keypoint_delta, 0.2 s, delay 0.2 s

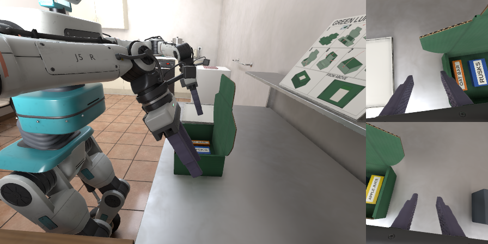R 40 258 356, 50 86 -1, -2 0 -100, 44. L 88 270 789, 34 94 -1, -2 0 -100, 65. Camera 398, 2 39 92, 100 -5 0

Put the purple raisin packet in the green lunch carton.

R500500500500501500500501500 L509507596515493490516493512
